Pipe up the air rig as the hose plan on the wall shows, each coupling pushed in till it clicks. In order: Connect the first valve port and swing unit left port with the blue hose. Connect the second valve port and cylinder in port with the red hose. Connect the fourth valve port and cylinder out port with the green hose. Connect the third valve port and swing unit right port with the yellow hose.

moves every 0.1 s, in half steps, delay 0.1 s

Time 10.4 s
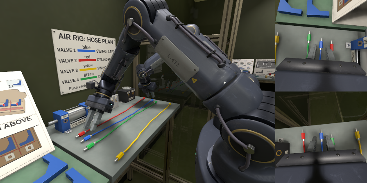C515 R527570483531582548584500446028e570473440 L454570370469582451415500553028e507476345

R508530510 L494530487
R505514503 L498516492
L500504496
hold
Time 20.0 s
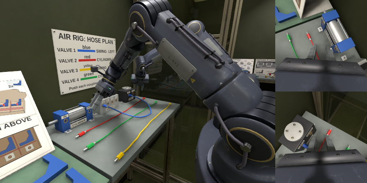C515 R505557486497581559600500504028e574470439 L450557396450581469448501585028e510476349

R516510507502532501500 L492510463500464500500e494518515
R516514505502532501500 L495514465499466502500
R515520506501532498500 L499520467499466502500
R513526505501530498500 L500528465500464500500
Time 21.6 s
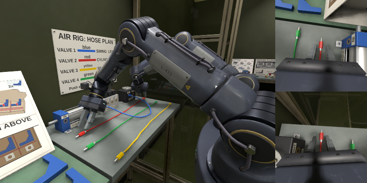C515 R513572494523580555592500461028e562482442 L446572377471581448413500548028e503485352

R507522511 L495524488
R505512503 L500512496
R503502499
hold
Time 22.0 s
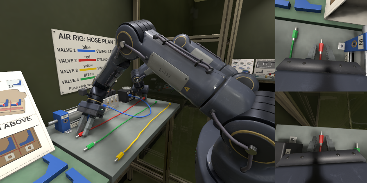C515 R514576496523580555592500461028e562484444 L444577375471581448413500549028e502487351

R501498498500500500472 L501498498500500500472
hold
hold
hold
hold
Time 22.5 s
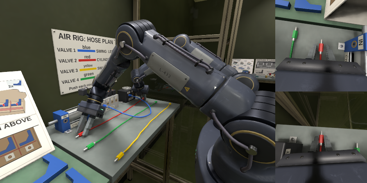C515 R514576496523580555592500461014e562484444 L444576375471581448413500549028e502487351

hold
hold
hold
hold
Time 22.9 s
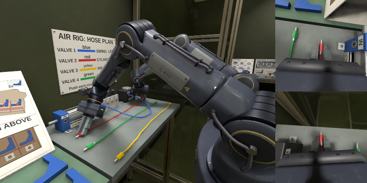C515 R514576496523580555592500461013e562484444 L444576375471581448413500549013e502487351

hold
R500478493500490500500 L501480498500510500500
R497458486500480500500 L502462497500520500500
R498448480501472503500 L504452498500528500500
R497452477499468502500 L501452498500534500500
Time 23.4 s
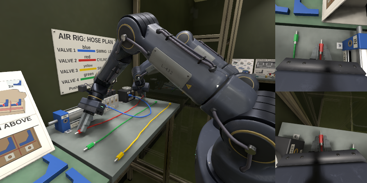C515 R513571494518580557596500471013e564481443 L444571375466581451418500557013e503484349

R495456476500466500500 L498458499500536500500
R495462476500466500500 L498464499500536500500
R496466475500466500500 L497468501500536500500
R494468471500466500500 L497468501500536500500
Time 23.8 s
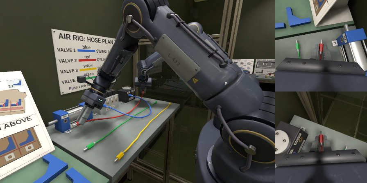C515 R512562490502580560600500496013e573471441 L444563375455581462436500577013e507475342

R489474468500466500500 L498474499500536500500
R484478465500464500500 L498478499500536500500
R481484458500464500500 L497482501500536500500
R475488455500466500500 L499484502502536501500
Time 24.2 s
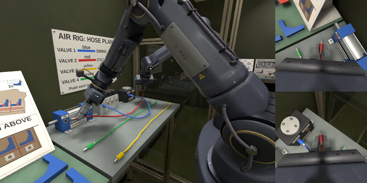C515 R509557482486580558597500523013e581466439 L443558375446581476460500592013e510468334

R470494449500466500500 L498490499502534501500
R464496444500464500500 L497494498500536500500
R457498435499464502500 L497498501500536500500
R454500429499466502500 L498498499500536500500
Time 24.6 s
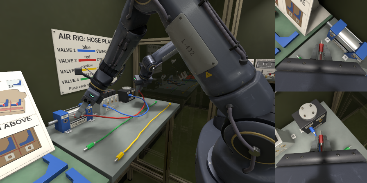C515 R502556471471580553588500547013e583464437 L442556375441581492486500599013e511465326

R450502419500468500500 L497500498500536500500
R444502413500470500500 L495500497500536500500
R443500412500472500500 L495500497500536500500
R443502412500474500500 L497502498500536500500
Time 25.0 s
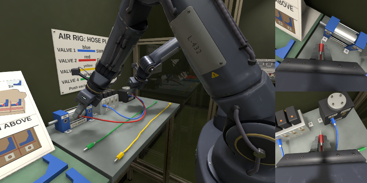C515 R490556453460580544574500567013e579465435 L441556375441581508514501599013e512463319

R445502412500474500500 L495504497500536500500
R447504417499476502500 L493508496501536498500
R450516431499478502500 L491516499501534498500
R454528452500480500500 L486524503502530501500
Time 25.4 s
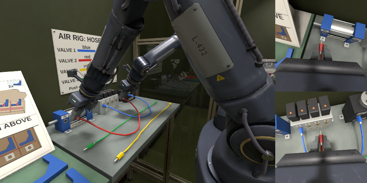C515 R477558435452580536560500580013e571468431 L439558375446581523540500592013e510464311

R465534477500486500500 L486532508502522501500
R476534493499492502500 L488534509500514500500
R489520498499496502500 L491522507
L499506502
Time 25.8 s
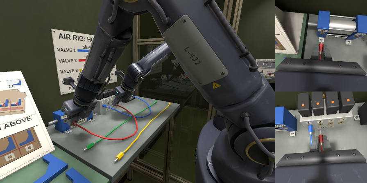C515 R470565430449580531553501585013e563473430 L436565376450581531553500585013e504469309

hold
hold
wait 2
L502498501
L503498502
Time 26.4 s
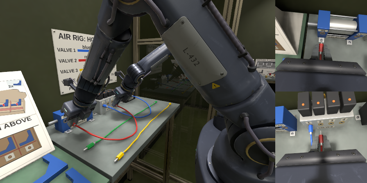C515 R470565430449580531553501585013e562474430 L436565376450581531553500585013e504470309

hold
hold
hold
R492500509501498498500 L491498507
R484500516 L483498513
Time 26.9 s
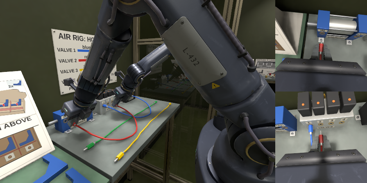C515 R470565430449580531553501585013e562474430 L436566377450581531553500585013e504469310

R482500515 L481498512
R486498508 L487498511
R488498509 L488498509
R488498509 L488498509
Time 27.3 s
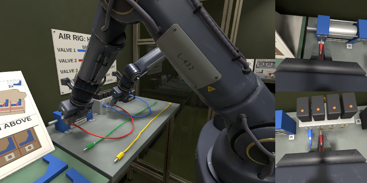C515 R466565433449580531552500585013e560476432 L432566379450581531553500585013e501472311

L494498506
R499498502
hold
hold
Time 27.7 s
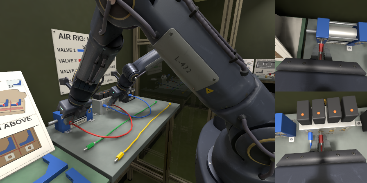C515 R464565434449580531552500585013e559478432 L430566380450581531553500585013e500473311

R492498505 L494498506
R485498510 L487498511
R481498512 L483498513
R484498511 L483498513
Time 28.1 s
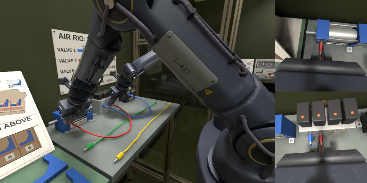C515 R463565435450581531552500585013e558479433 L429566381450581530552500585013e499475312

R481498512 L483498513
R480498514 L480498514
R485498510
hold
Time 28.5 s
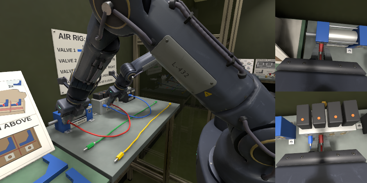C515 R462565436451581531552499585013e557480433 L428566382451582530553500585013e497476312

hold
R491498507 L493498508
R496498502 L498498503
R500498500 L502498501
R503498499 L504496500
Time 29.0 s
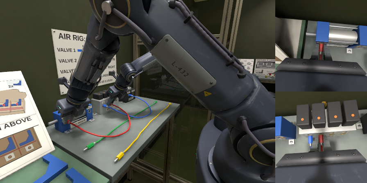C515 R462566436450581531552500585013e558480433 L428566382451581530553500585013e498476312

hold
hold
R503498499502500501512 L503496502501502503512
hold
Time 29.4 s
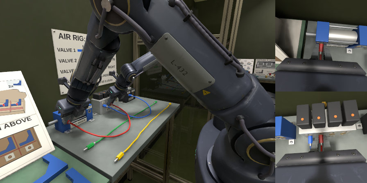C515 R462566436449580531552500585013e558479433 L428566382450581531553500585013e498475312

L504496500500500500500
L503498499
hold
hold
